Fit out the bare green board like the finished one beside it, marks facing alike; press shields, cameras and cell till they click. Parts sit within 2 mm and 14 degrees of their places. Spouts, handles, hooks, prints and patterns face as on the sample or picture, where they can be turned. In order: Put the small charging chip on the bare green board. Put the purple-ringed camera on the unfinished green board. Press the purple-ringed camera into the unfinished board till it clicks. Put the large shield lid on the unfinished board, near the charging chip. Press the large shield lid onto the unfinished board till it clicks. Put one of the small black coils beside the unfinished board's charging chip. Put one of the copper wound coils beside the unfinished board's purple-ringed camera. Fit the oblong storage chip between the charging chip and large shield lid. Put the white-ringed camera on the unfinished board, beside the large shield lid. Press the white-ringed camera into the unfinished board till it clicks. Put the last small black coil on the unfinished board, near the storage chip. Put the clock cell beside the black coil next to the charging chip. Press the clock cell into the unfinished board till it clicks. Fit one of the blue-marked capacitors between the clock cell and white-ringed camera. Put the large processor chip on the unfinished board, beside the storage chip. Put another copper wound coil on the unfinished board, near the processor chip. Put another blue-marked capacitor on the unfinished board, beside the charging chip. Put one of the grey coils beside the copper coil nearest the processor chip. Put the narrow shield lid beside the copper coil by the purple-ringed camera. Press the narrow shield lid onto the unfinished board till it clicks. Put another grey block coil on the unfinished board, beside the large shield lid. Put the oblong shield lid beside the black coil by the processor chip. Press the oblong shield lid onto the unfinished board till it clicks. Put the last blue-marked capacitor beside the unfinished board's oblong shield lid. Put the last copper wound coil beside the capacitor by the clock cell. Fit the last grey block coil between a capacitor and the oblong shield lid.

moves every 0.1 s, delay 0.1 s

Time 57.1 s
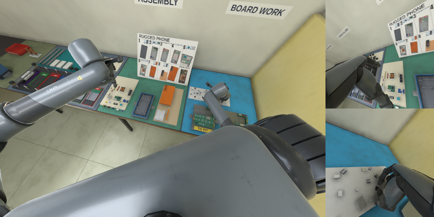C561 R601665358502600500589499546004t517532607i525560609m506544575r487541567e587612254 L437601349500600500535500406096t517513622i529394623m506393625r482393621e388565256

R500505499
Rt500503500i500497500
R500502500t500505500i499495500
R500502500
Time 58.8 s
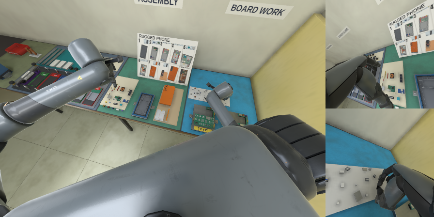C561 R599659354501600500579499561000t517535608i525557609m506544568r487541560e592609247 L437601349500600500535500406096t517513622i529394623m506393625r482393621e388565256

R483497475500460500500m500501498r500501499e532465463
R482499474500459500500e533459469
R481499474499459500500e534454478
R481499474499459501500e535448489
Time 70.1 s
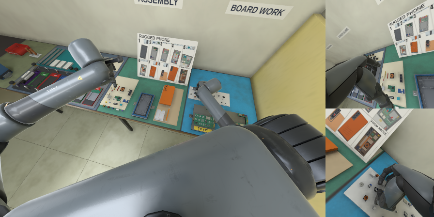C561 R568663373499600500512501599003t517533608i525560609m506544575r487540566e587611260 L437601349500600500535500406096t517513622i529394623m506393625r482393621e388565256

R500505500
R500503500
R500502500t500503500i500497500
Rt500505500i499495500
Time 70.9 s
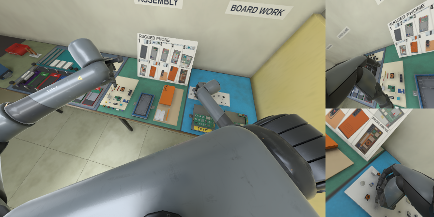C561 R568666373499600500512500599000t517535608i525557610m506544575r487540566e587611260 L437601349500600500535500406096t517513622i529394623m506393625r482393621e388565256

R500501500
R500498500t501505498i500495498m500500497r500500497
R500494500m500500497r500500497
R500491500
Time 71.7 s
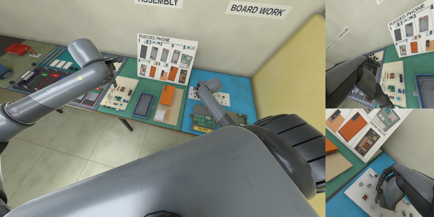C561 R568661371499600500513501599000t517535608i525557609m506544569r487540560e588611258 L437601349500600500535500406096t517513622i529394623m506393625r482393621e388565256

R512492457500507500500m500500497r500501498
R514496448500508499500e503492448
R515498443500508499500
R515499441500509500500i500495497m500501499r500501499
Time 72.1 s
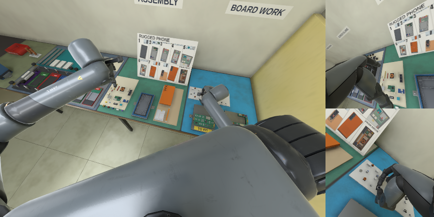C561 R573657354499600500522500598000t517535608i525557609m506544565r487541558e590609241 L437601349500600500535500406096t517513622i529394623m506393625r482393621e388565256

R516499443499509500500
R514501447499508500500
R513503453499507499500e488478455
R509504465500505499500e490482469
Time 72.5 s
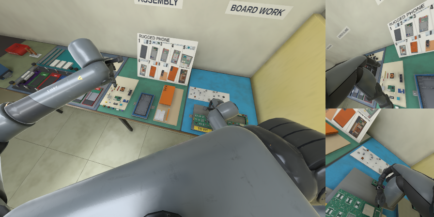C561 R579657329499600500534500594000t517535608i525557609m506545564r487542557e585601216 L437601349500600500535500406096t517513622i529394623m506393625r482393621e388565256

R506505478500503500500
R503503490
R501501497499501500500
hold
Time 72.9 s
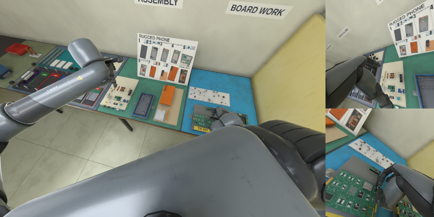C561 R582659318499600500539500592000t517535608i525557609m506545564r487542557e582595206 L437601349500600500535500406096t517513622i529394623m506393625r482393621e388565256

hold
R500503500
R500505500
R500506500
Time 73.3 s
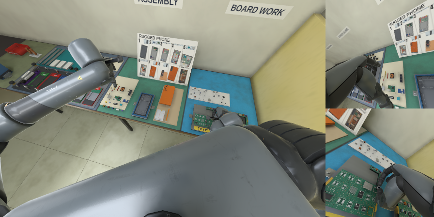C561 R582659318499600500540501592000t517535608i525557609m506545564r487542557e582595206 L437601349500600500535500406096t517513622i529394623m506393625r482393621e388565256

R500506500
R500505500
R500504500
R500503500
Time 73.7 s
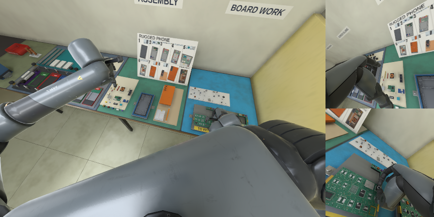C561 R582662318499600500540501592000t517535608i525557609m506545564r487542557e581596206 L437601349500600500535500406096t517513622i529394623m506393625r482393621e388565256

R500502500t500503499i500496498
Rt500501500i500499500
Rt500499500i500501500
Rt500498500i500502500
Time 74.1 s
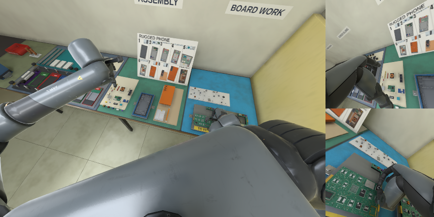C561 R582662318499600500540501592000t517535608i525557609m506545564r487542557e581596207 L437601349500600500535500406096t517513622i529394623m506393625r482393621e388565256

Rt500497500i500503500
hold
Ri500502500
Rm500499505r500499504
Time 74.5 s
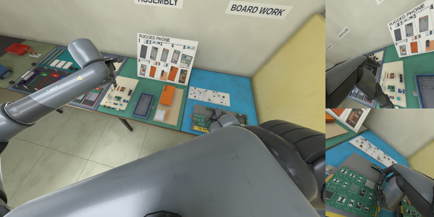C561 R582663318499600500540501592004t517532608i525560609m506545564r487542557e581596206 L437601349500600500535500406096t517513622i529394623m506393625r482393621e388565256

Rm500500506r500499505
Rm500500506r500499505
Rt500501500m500500506r500499505
Rr500499505
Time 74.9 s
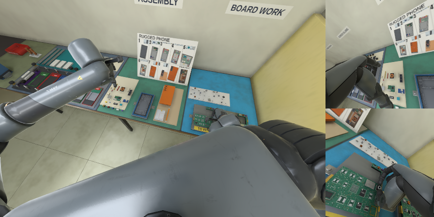C561 R582663318499600500540501592004t517531608i525560609m506544571r487541562e581596206 L437601349500600500535500406096t517513622i529394623m506393625r482393621e388565256

hold
hold
R500496500m500500501
R499492500t501502500i500497500
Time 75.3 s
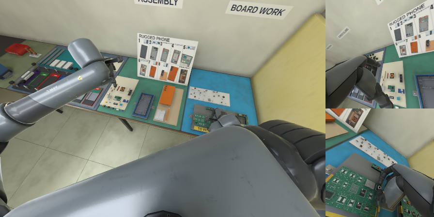C561 R582663318499600500540501592003t517532608i525560609m506544574r487540566e581596206 L437601349500600500535500406096t517513622i529394623m506393625r482393621e388565256

R499494500t500505500i499495500
R500498500i499495500
Rt500504500i499494500
Rt500503500i499494500
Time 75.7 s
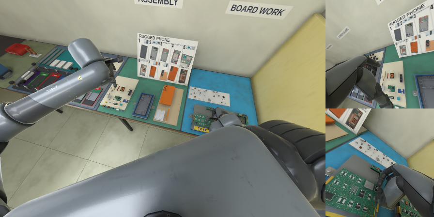C561 R582661318499600500540501592000t517537608i525556609m506544575r487540567e581596206 L437601349500600500535500406096t517513622i529394623m506393625r482393621e388565256

Rt500503500
Rt500504500
R500501500t500500499i500499499
R500503500t501502498i500496497m500500499r500500499
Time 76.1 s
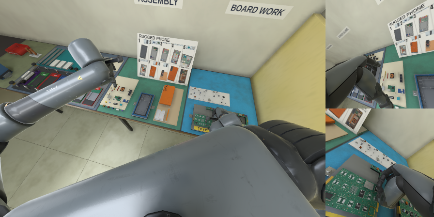C561 R582661318499600500540501592000t517539608i524551610m506544575r487540567e581596206 L437601349500600500535500406096t517513622i529394623m506393625r482393621e388565256

R500504500i500497498m500500497r500500497
R500504500
R500505500t501504499i500496498m500500497r500500497
R500507499m500500497r500500497
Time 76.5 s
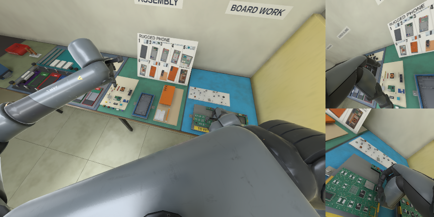C561 R582662318499600500540500592000t517539607i524550608m506544572r487540564e581596207 L437601349500600500535500406096t517513622i529394623m506393625r482393621e388565256

R501508499m500500497r500500497
R501508499m500500497r500500497
R501509499m500500497r500500497
Rm500500497r500501498
Rm500500497r500501498
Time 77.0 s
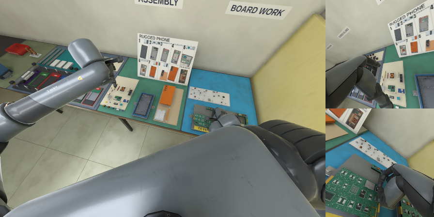C561 R582662319499600501540500592000t517539606i524550608m506544568r487540560e581597207 L438601349500600500535500406096t517513622i529394623m506393625r482393621e388566257

hold
R501508499
R501506499499501500500m500501499r500501499
R501504499
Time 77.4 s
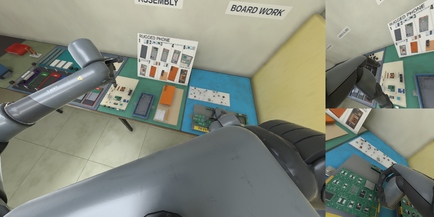C561 R582662319499600501540500592000t517539606i524550608m506544565r487541558e581597207 L438601349500600500535500406096t517513622i529394623m506393625r482393621e388566257

R501502499
R500500499r500501500
R500498499
R500496499
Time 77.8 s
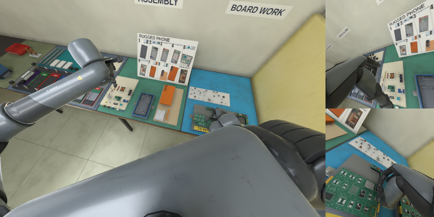C561 R582661318499600500540501591000t517540607i524550609m506545565r487542557e580596206 L437601349500600500535500406096t517513622i529394623m506393625r482393621e388565256

R500493500
R501492501
R505494506t501501499i500500499m500499502r500499502
R510496514t500496500i500506500m500499507r500498506
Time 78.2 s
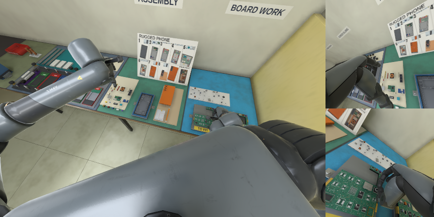C561 R583659318499600500541501591000t517540607i524550609m506545565r486543557e581596206 L437601349500600500535500406096t517513622i529394623m506393625r482393621e388565256

R518498525500499500500t500493500i501509500m500499509r500498508
R526500534i501509500r500498507
R531501541500499500500m500500505r500500504e526509539
R533501545m500500502r500500502e526507543
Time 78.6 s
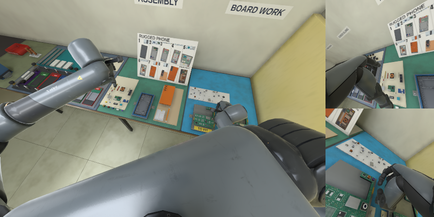C561 R592658330499600500540501592001t517533607i525559609m506544573r487540566e588599215 L437601349500600500535500406096t517513622i529394623m506393625r482393621e388565256

R532501543
R529502537501499500500
R521503527
R513503517
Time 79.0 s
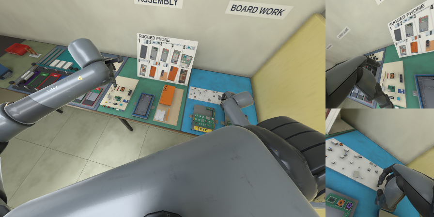C561 R605659348499600500539501592003t517532607i525560609m506544575r487540567e597602233 L437601349500600500535500406096t517513622i529394623m506393625r482393621e388565256

R506502508
hold
hold
hold
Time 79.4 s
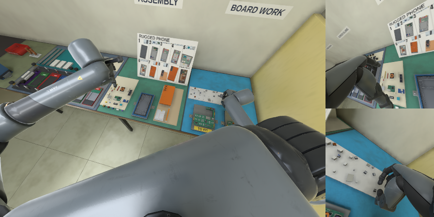C561 R607660352499600500539500592003t517532607i525561609m506544575r487540567e598602238 L437601349500600500535500406096t517513622i529394623m506393625r482393621e388565256

R500500500
hold
R500502500499499499500
R499505500499499498500
R499507500
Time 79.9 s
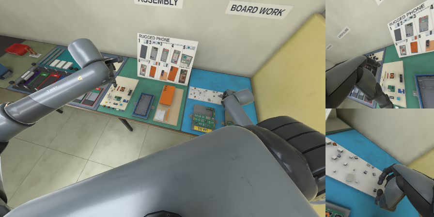C561 R607660352500600500538500592003t517532607i525561609m506544575r487540567e598602238 L437601349500600500535500406096t517513622i529394623m506393625r482393621e388565256

R500509499
R500509499
R500506500
R500504500
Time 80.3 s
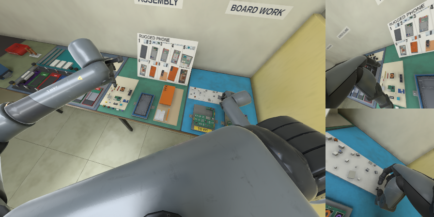C561 R607664351501600499538500593003t517532607i525561609m506544575r487540567e597603238 L437601349500600500535500406096t517513622i529394623m506393625r482393621e388565256

R500503500
R500502500t500506500i499496500
hold
Ri499495500
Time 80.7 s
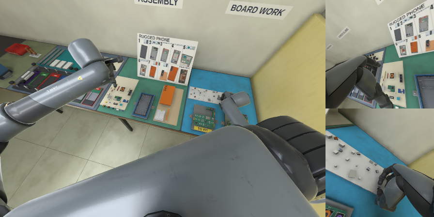C561 R607665352501600499538500593002t517533607i525560609m506544575r487540567e597604239 L437601349500600500535500406096t517513622i529394623m506393625r482393621e388565256

Rt500503500i499495500
Rt500502500i499495500
Rt501499499i500499499
Rt501502498i500498497m500500498r500500498
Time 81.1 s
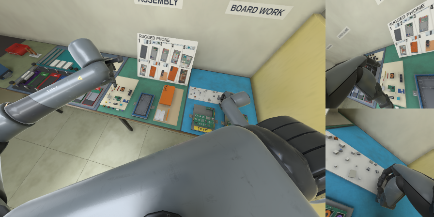C561 R607665352501600500538500593000t517538608i525555610m506544575r487540567e597604239 L437601349500600500535500406096t517513622i529394623m506393625r482393621e388565256

Rt501503498i500498497m500500497r500500497
R500499500t501504499i500497499
R500496500m500500497r500500497
R500492500i500496499m500500497r500500497
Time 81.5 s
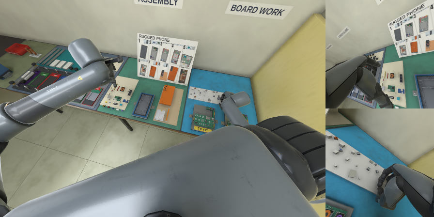C561 R607665351501600499538500593000t517537607i525555608m506544572r487540564e597604238 L437601349500600500535500406096t517513622i529394623m506393625r482393621e388565256

R500490500m500500497
R497488498500497500500t501504498i500496498m500500497r500500497
R492487495500492500500
R484489489500484500500m500500497r500500497
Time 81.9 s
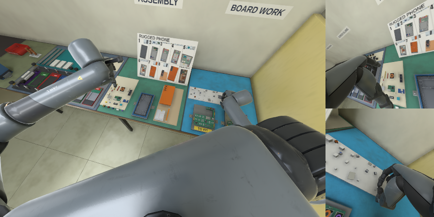C561 R607661351501600500536500593000t517538608i525555609m506544569r487540561e598602237 L437601349500600500535500406096t517513622i529394623m506393625r482393621e388565256

R475493482500476500500
R468496476500469500500
R462498473499464501500m500501498r500501499
R459500472499461501500
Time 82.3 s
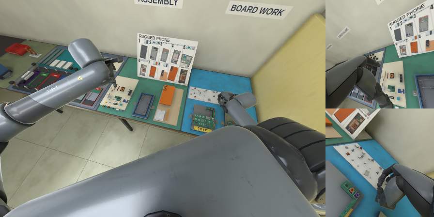C561 R597657344502600500503500600000t517538607i525555609m506544566r487540558e606592231 L437601349500600500535500406096t517513622i529394623m506393625r482393621e388565256

R459500472499461501500e535447511
R459500471499461501500r500502499e534443523
R458501471500461501500e529443536
R460501472500463501500e522446547
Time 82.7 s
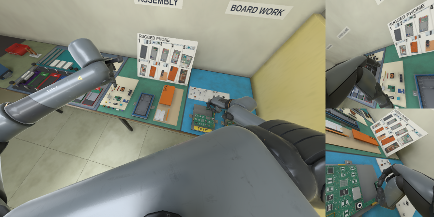C561 R580657331502600500447502585000t517538607i525555609m506545565r487542558e620571234 L437601349500600500535500406096t517513622i529394623m506393625r482393621e388565256

R462502474499466501500e514452556
R470503479498473501500e506465550
R480504486499481501500e501479536
R489503491500489501500e499488523
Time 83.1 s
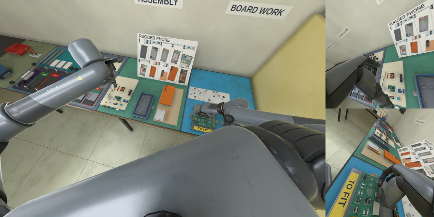C561 R565658319502600500413502550000t517538607i525555609m506545564r486543557e626552254 L437601349500600500535500406096t517513622i529394623m506393625r482393621e388565256

R496501496500495501500e499494512
hold
hold
hold
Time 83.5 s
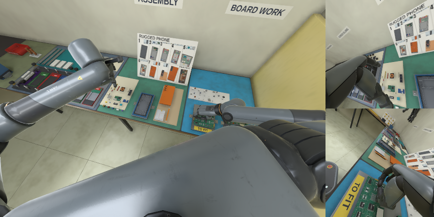C561 R562659317501600500408501540000t517538607i525555609m506545564r486543557e626549260 L437601349500600500535500406096t517513622i529394623m506393625r482393621e388565256

R499502501
R499504500
R500506499
R500506500
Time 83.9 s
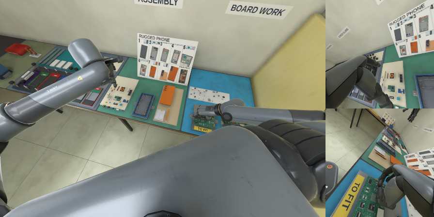C561 R562660317501600500408501540000t517538607i525555609m506545564r486543557e626550260 L437601349500600500535500406096t517513622i529394623m506393625r482393621e388565256

R500505500
R500504500
R500503500
Rt500503498i500497498
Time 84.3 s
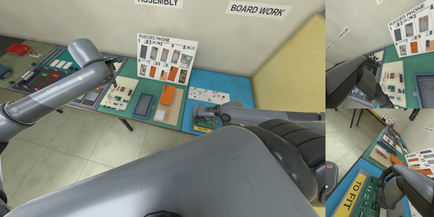C561 R562662317501600500408501540000t517538607i525555609m506545564r486543557e626553259 L437601349500600500535500406096t517513622i529394623m506393625r482393621e388565256

R500501500t500501499i500499499
Rt500499500i500501500
Rt500498500i500502500
Rt500497500i500503500
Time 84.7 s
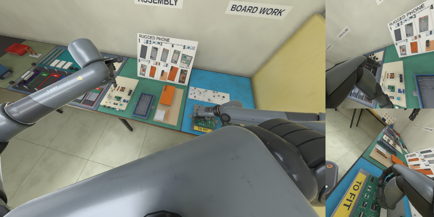C561 R562663317501600500408501540000t517537607i525555609m506545564r486543557e626553259 L437601349500600500535500406096t517513622i529394623m506393625r482393621e388565256

Rt500496500i500505500m500500502r500499502
Rm500499505r500499505
Rm500499507r500499505
Rm500499507r500499505
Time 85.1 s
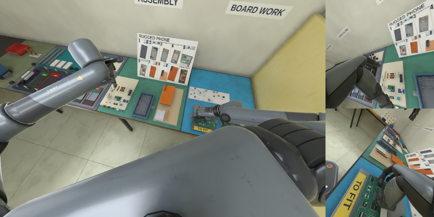C561 R562663317501600500408501540002t517534607i525559609m506544566r487542559e626553259 L437601349500600500535500406096t517513622i529394623m506393625r482393621e388565256

Rm500500505r500499505
Rm500500503r500499504
Rr500499503
Rm500500501
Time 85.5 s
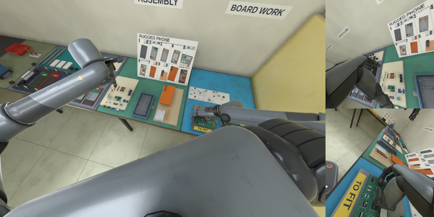C561 R562663317501600500408501540003t517533607i525560609m506544574r487541565e626553259 L437601349500600500535500406096t517513622i529394623m506393625r482393621e388565256

R500499500
R500498500
R500496499500500501500
R500493499
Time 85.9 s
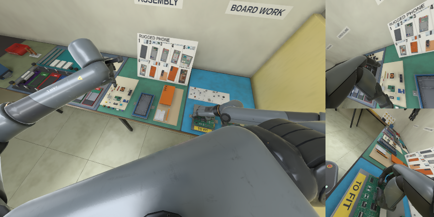C561 R562662317501600500408501540003t517533607i525560609m506544574r487540566e626553259 L437601349500600500535500406096t517513622i529394623m506393625r482393621e388565256

R500492501
R499492508500504500500
R499493517500511500500
R499495530500520500500
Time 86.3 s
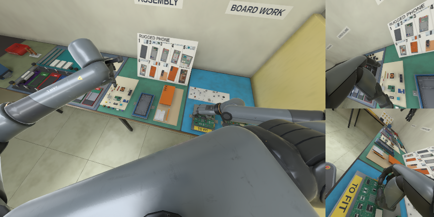C561 R562659320500600500410500544003t517533607i525560609m506544574r487540566e626550259 L437601349500600500535500406096t517513622i529394623m506393625r482393621e388565256

R498497542500528499500
R497500550500534499500
R496501555500537500500
R494501558500538500500
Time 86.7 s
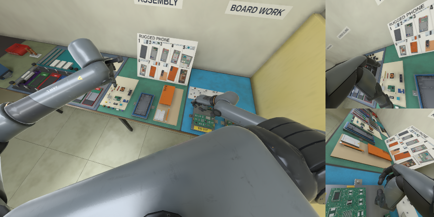C561 R560658339500600499438501578003t517533607i525560609m506544574r487540566e620576248 L437601349500600500535500406096t517513622i529394623m506393625r482393621e388565257

R494501557500538499500
R494504553501536499500
R494506546501532499500
R495507533500523500500
